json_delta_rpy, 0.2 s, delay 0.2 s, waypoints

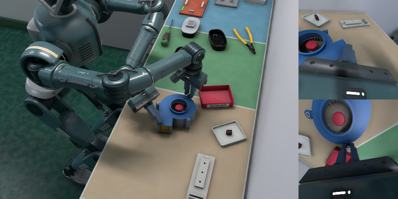R 546 -44 71, 0 0 -100, -92 38 0, 14. L 470 -204 70, 77 -45 -46, -51 -86 0, 0. Base. Camera 688 -933 1062, -22 62 -76, 95 31 -2

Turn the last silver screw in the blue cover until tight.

{"right": {"position": {"x": 0.7, "y": -0.4, "z": -1.0}, "rotation": {"roll": 0.3, "pitch": 0.0, "yaw": 28.0}}, "left": {"position": {"x": -0.1, "y": 0.3, "z": -3.8}, "rotation": {"roll": 0.5, "pitch": 0.1, "yaw": 0.5}}, "base": {"forward": -0.3, "left": -0.1, "turn_left": 0.0}}
